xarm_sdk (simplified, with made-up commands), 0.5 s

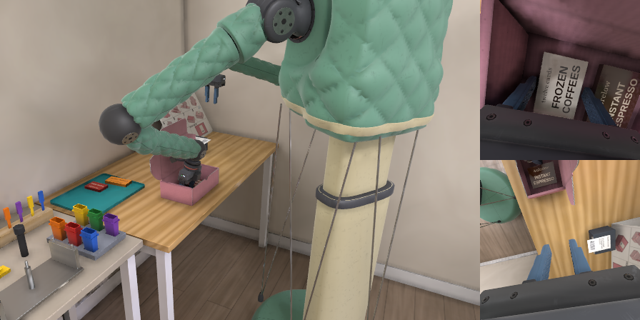R 634 176 362, 4 3 -100, 81 58 5, 31. L 465 380 18, 20 15 -97, 58 -81 0, 78. Base. Camera -906 921 798, 79 -47 -39, -50 -87 3
right.set_servo_cartesian([633.9, 175.7, 361.8, 177.3, -0.3, 125.7])
right.set_gripper_position(243)
left.set_servo_cartesian([464.6, 380.3, 18.4, -179.8, -14.7, 35.7])
left.set_gripper_position(606)
base.move(0.0, 0.0, 0.0)

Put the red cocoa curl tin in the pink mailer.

right.set_servo_cartesian([634.2, 176.0, 361.7, 177.3, -0.3, 125.7])
left.set_servo_cartesian([455.0, 373.8, 88.1, -179.8, -14.7, 35.7])
base.move(0.1, 0.0, 0.0)
